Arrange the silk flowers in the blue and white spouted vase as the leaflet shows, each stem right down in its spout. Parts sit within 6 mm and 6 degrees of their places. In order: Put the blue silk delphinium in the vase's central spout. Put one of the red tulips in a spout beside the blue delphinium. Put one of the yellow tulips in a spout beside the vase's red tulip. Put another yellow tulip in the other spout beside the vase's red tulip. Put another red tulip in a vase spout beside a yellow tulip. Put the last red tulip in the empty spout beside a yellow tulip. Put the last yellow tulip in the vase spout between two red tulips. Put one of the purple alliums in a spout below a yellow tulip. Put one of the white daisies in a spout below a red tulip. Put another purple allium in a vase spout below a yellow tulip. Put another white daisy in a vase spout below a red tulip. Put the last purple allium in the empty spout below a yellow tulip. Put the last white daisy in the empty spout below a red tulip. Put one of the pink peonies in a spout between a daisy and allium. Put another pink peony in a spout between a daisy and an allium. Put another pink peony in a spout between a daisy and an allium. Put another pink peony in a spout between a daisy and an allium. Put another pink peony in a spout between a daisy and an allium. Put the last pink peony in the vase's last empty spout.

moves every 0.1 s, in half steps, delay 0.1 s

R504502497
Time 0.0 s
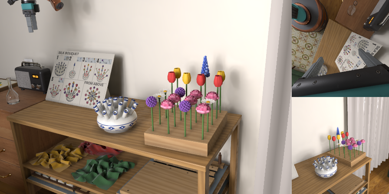C519 R358540623500600500483500599110

B502499498
R503502499 B509497494
B519493488
B529489482
B537485476
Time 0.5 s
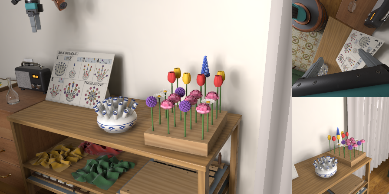C519 R369541620500600500486500599110

B546481471
B554477466
B559475460
B563474457
B566472454
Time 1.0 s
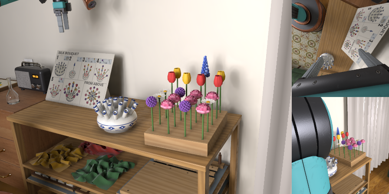C519 R411540599500600500498500600110

B569471453
B570470452
B569471453
B568471454
B565473457
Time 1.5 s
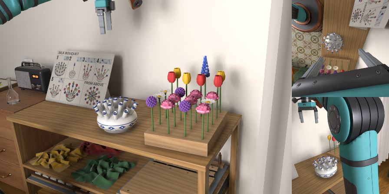C519 R464540564500600500514500599110

B559475460
B553478464
B546481469
B539485474
B530488480
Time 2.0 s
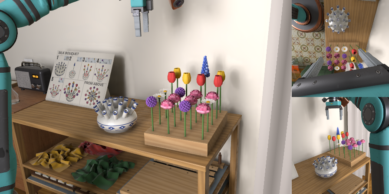C519 R498540534500600500526500597110

B520492486
B510496493
hold
hold
hold
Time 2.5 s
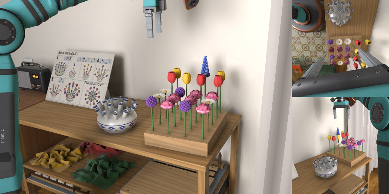C519 R505540527500600500528500596110

hold
R517502506501498498460
R538504519500494496460
R574510535500488491460
R604514547499480488465
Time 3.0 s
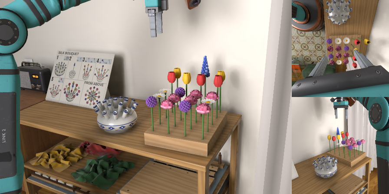C519 R510541529502600500526500597065

R624520555500474482500
R633528560499468479500
R633538560501464476500
R629546560499462475500
R627554559500462473500
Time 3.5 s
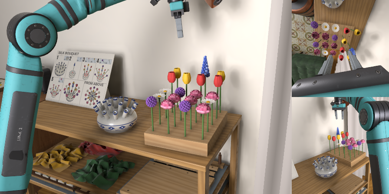C519 R536546540514599501505498600048

R623562559499464475500
R609570554500470478500
R592574548502474483500
R564568534502482487500
R538556519
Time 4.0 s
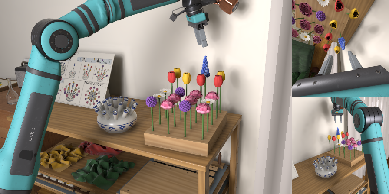C519 R557560550526596504484500599048

R514534507501494494500
R504516502
hold
hold
hold
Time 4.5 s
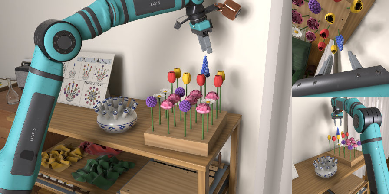C519 R559564551529596505482500598048

hold
hold
hold
R496498496
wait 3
R496500498
hold
hold
R495516502
R494536504
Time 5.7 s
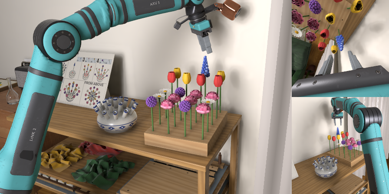C519 R559564551529596505482500598048

R494568504
R495590502
R496594500
R496586500
R496564498
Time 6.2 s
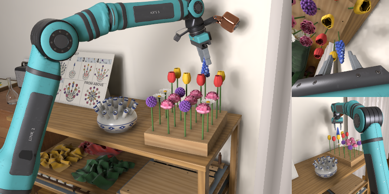C519 R558581552529596505482500598048

R498546499
R498526499
hold
hold
hold
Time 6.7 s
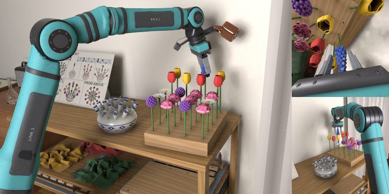C519 R559585552529596505482500598048

hold
R498500499500502500460
R498500499500502500460
R498500499500500500460
R496500498500500500468
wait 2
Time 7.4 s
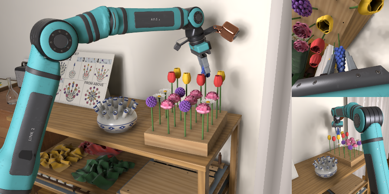C519 R559585552529596505482500598031

R498488499
R498468499
R498434499
R496398498
R488370501
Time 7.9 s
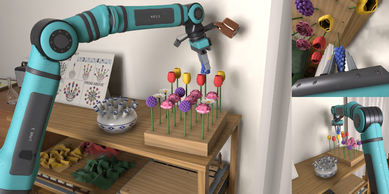C519 R559578552528596505482500598031

R476358504
R461356507
R446358509500498500500
R434364512
R422368513500496500500
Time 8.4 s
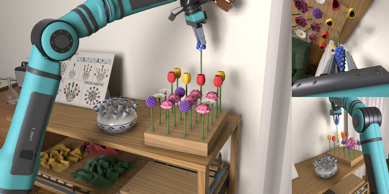C519 R552550554529596505482500598031

R413376513
R403382512500496500500
R393396509500496500500
R378412507500494500500
R365434502500494500500
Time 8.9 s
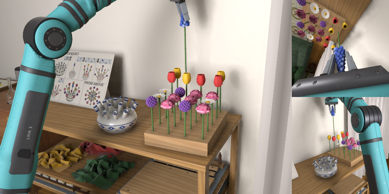C519 R531526557529596506479500598031

R356460498502492501500
R351486490
R349508485501494503500
R350524483499494502500
R351536480499494502500
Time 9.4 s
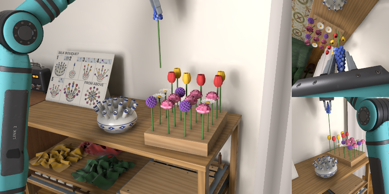C519 R505524556528596507475500597031

R353546481499494502500
R354552479502494501500
R359558479502494501500
R361564478
R370572478499496502500
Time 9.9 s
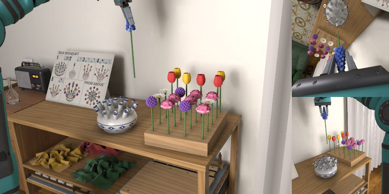C519 R475536552528596509471500596031

R385580481499496502500
R411578485
R443568489
R470548494
R484528496
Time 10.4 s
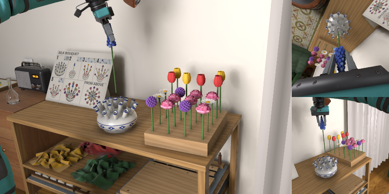C519 R461548550527596508470500595031

R492512498
hold
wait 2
R497504501
R496510504501500498500
R496522504
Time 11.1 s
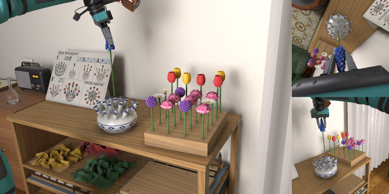C519 R460550550527596509470500595031

R495534502
R496542498
R496546498
R496548498
R496546498
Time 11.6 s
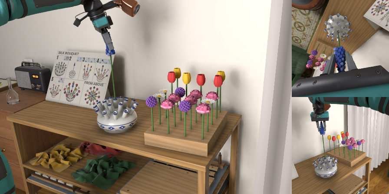C519 R460558551527596509470500595031

R496540498
R496530498
R496520498
hold
hold
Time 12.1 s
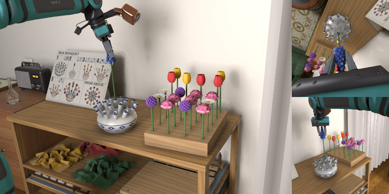C519 R460563551528596509470500595031

R498504499
hold
hold
R496500498
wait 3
R498500499500500500519
hold
hold
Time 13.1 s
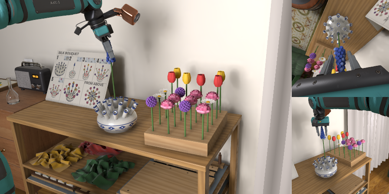C519 R460563551528596509470500595050

hold
R496496498
R499482497
R505466498
R521456504
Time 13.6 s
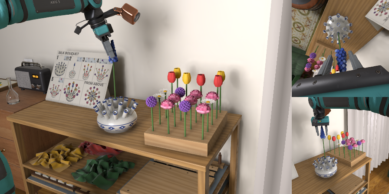C519 R461560551528596509470500595050

R544452511
R577454520
R606462524
R627476523
R637496517
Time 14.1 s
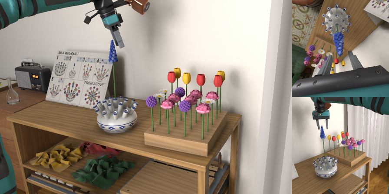C519 R475553554527596509470500595050

R639520509
R636540501
R629558493
R624570488
R621578486
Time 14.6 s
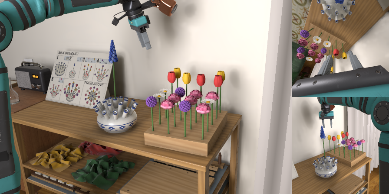C519 R504561554527596509470500595050

R614584487
R601588490
R579584490
R550570494
R527552495
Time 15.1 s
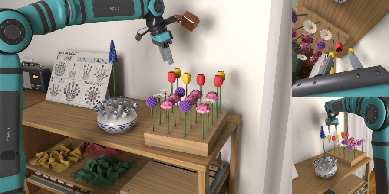C519 R521576552527596509470500595050

hold
hold
hold
hold
R498520499
R497540501
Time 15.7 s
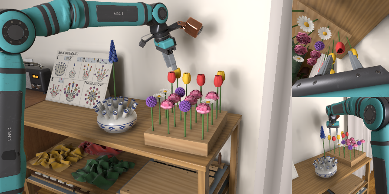C519 R523580552528596509470500595050

R497562501
R497572501
R498564499501500498500
R498550499
R496528498
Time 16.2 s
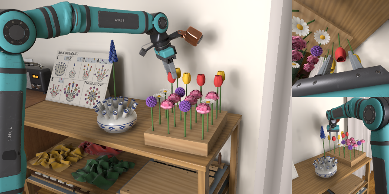C519 R523592553528596509470500595050

hold
hold
hold
R498500499500500500460
R498500499500500500460
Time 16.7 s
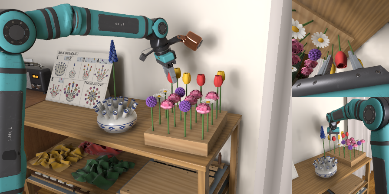C519 R523593553528596509470500595044

R498500499500500500460
R498500499500500500490
R498498499500500500490
R498480499500500500490
R498456499
R496422498
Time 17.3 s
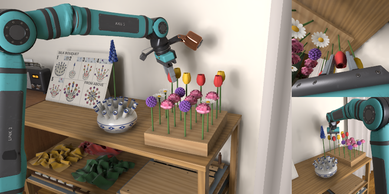C519 R523590553528596509470500595034

R494398499
R478384505498496499500
R454382511496494498500
R426390519493488496500
R402402527491486496500
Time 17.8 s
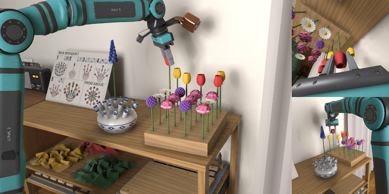C519 R518570554528596508467502594034

R383418533487482494500
R371434539487482494500
R362446539486480493500
R360456540486478493500
R357460541484478492500
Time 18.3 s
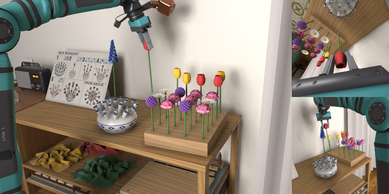C519 R491556563533594503455513588034

R357464541483476494500
R355472540485478495500
R355478540485478495500
R354496537487480494500
R356512533487482496500
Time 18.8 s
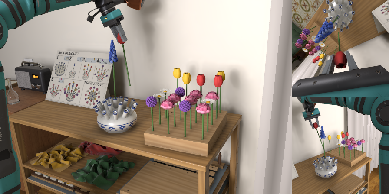C519 R466551570537593498444524579034

R367536525490484497500
R387552515492488498500
R421558506
R453554499496496498500
R479536496498498499500
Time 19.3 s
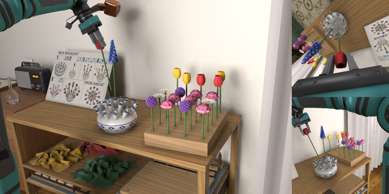C519 R446559574539592496439529573034

hold
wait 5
R498502499
hold
hold
R499510497
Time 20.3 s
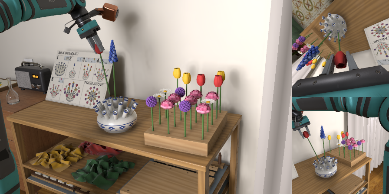C519 R445562574539592496438530573034

R500518496501500503500
R502530492
R504536488
R504540488500500500500
R506542487
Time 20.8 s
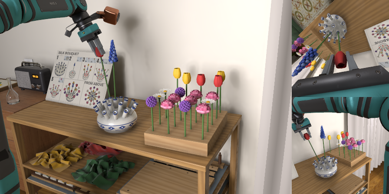C519 R446568573538592496438529573034

R505544489
R505540489
R503534490
R502526492
R501516494
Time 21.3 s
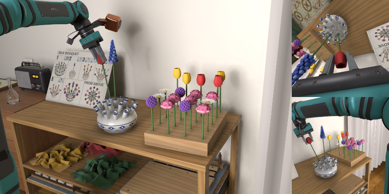C519 R447574571538592496438529573034

hold
hold
hold
R498500499
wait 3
R498500499500500500516
hold
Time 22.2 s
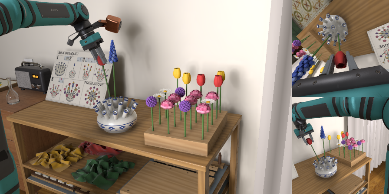C519 R448575571538592496438529573044

hold
hold
R496496498
R495482502
R497464510
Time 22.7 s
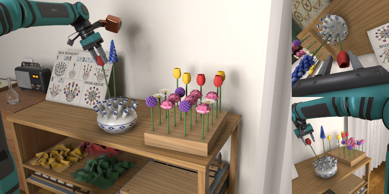C519 R448574571538592496438529573050

R506444523502502501500
R524434532504504502500
R550432538505506503500
R580442533509508504500
R607458522511510505500
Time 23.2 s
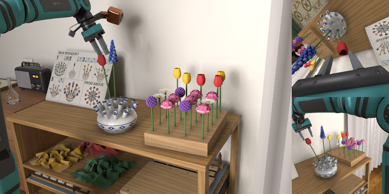C519 R452563576537593497439527575050

R627476510513512506500
R638490497514514507500
R641500490515516505500
R642508484517516506500
R639514480517516506500
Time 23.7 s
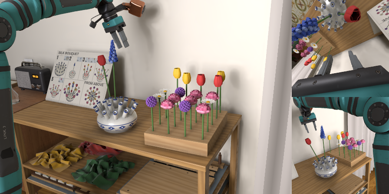C519 R477559577532595502445517582050

R639518477517514506500
R637526476514514507500
R636530474514514507500
R636540474513512506500
R634546473512512504500
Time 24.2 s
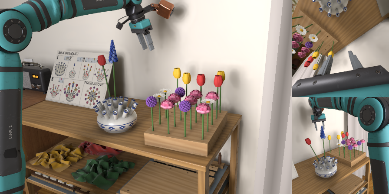C519 R505564573528596509453505588050

R626556476508508502500
R610566477506506501500
R588570481
R556562486
R530548493
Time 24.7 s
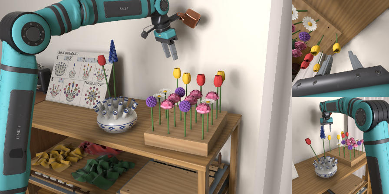C519 R528577568526596513457499590050

hold
hold
hold
hold
hold
hold
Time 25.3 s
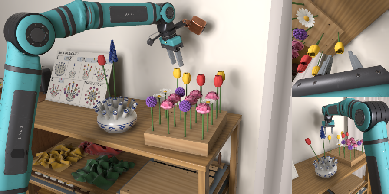C519 R530580568526596513457500590050

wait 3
R496518498
R498538499
R498562499
R498572499
R496564498
R496548498
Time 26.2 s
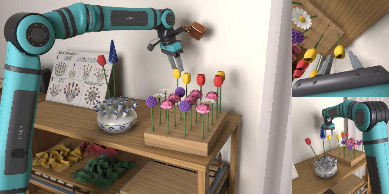C519 R530589568526596513457500590050

R496528498
hold
hold
hold
hold
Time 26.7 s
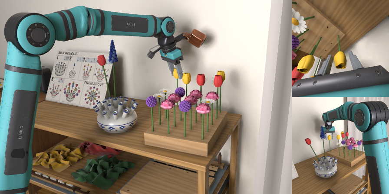C519 R530594568527596513457500590050

R498500499500500500460
R498500499500500500460
R498500499500500500460
R498500499500500500490
R498490499500500500490
R498470499500500500490
R496440498
